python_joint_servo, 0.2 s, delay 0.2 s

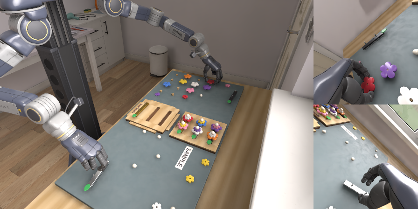R joints 103 59 -104 109 52 -51 6, 409 -358 71, 0 0 -100, 99 10 0, 27, tips 15 26 125, 24 68 126, 6 68 125, -10 40 66, -21 39 60. L joints 66 68 -100 70 67 -37 7, 574 392 33, 0 0 -100, -100 6 0, 37, tips 15 -21 124, 24 -73 126, 7 -73 125, -10 -40 66, -21 -39 59. Torso joints 569. Base. Camera 798 -617 614, -40 69 -60, 88 48 -3
right.servo_j([1.795, 1.023, -1.823, 1.903, 0.909, -0.895, 0.111])
right.gripper.move(0.027)
right.move_thumb(0.015, 0.026, 0.125)
right.move_index(0.024, 0.068, 0.126)
right.move_middle(0.006, 0.068, 0.125)
right.move_ring(-0.010, 0.040, 0.066)
right.move_little(-0.021, 0.039, 0.060)
left.servo_j([1.153, 1.183, -1.744, 1.214, 1.177, -0.639, 0.122])
left.gripper.move(0.037)
left.move_thumb(0.015, -0.021, 0.124)
left.move_index(0.024, -0.073, 0.126)
left.move_middle(0.007, -0.073, 0.125)
left.move_ring(-0.010, -0.040, 0.066)
left.move_little(-0.021, -0.039, 0.059)
torso.move(0.569)
base.move(0.000, 0.000, 0.000)

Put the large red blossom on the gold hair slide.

right.move_index(0.024, 0.068, 0.125)
left.servo_j([1.152, 1.183, -1.744, 1.213, 1.176, -0.639, 0.123])
left.gripper.move(0.020)
left.move_thumb(0.016, -0.027, 0.123)
left.move_index(0.024, -0.071, 0.125)
left.move_middle(0.007, -0.071, 0.124)
left.move_ring(-0.010, -0.040, 0.063)
left.move_little(-0.020, -0.039, 0.056)
